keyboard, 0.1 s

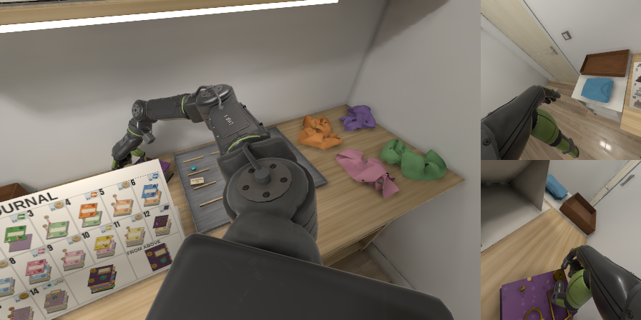R -376 551 509, 0 100 0, -88 0 -47, 14, tips 16 27 106, 18 68 108, 6 45 69, -10 42 61, -21 40 56. L -516 98 -174, 0 100 0, 97 0 -26, 96, tips 15 12 123, 21 -106 124, 4 -106 125, -13 -107 122, -28 -104 102. Base. Head -75 45. Camera 622, 0 70 71, 100 0 0

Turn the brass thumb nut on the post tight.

R> x1 thumb -5 1 0 index 4 -2 0
